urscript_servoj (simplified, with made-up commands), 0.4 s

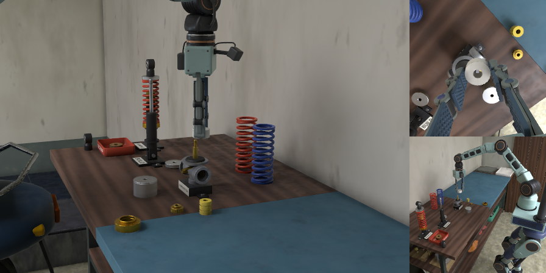R joints 25 47 36 74 -28 67 -138, 625 -39 170, 1 0 -100, -49 -87 0, 38. Torso joints 352. Base. Camera 173 -1177 441, 37 90 -24, 93 -37 1
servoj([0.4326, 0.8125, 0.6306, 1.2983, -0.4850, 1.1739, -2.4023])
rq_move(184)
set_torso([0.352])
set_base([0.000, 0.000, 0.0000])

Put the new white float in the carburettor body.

servoj([0.3734, 0.8185, 0.6285, 1.3078, -0.4868, 1.1599, -2.3403])
rq_move(187)
set_base([0.000, 0.000, -0.0001])
